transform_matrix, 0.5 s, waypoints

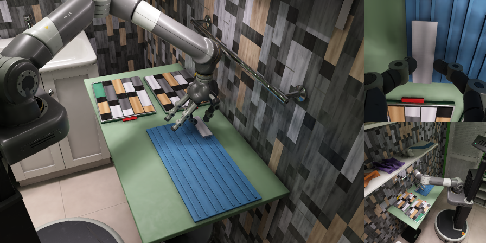R 615 -205 60, 0 0 -100, -92 39 0, 25, tips 0 -25 176, 30 122 159, 0 23 178, -30 124 157. Base. Camera -162 -827 818, 58 53 -62, 70 -72 3
matrix: -0.386 -0.922 -0.002 0.615 -0.922 0.386 0.001 -0.205 0.000 0.003 -1.000 0.060; gripper: 0.025; thumb: 0.000 -0.025 0.176; index: 0.030 0.122 0.159; middle: 0.000 0.023 0.178; ring: -0.030 0.124 0.157
base: 0.000 0.000 0.000

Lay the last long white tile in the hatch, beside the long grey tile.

matrix: -0.387 -0.922 -0.002 0.616 -0.922 0.387 0.001 -0.205 0.000 0.002 -1.000 0.043; gripper: 0.015; thumb: 0.000 -0.020 0.176; index: 0.030 0.124 0.157; middle: 0.000 0.018 0.178
